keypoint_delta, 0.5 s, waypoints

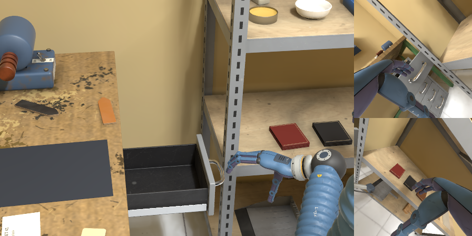R 507 870 1280, 0 100 0, -13 0 99, 116, tips 15 -27 139, 23 111 142, 6 111 142, -11 111 137. L 211 1022 1259, -48 86 20, 76 52 -39, 116, tips 15 27 139, 23 -111 142, 6 -111 142, -11 -112 137. Camera 1575, 0 54 84, 100 -1 0

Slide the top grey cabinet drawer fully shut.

R500500500499499500499499500 L476509512490499510486489483
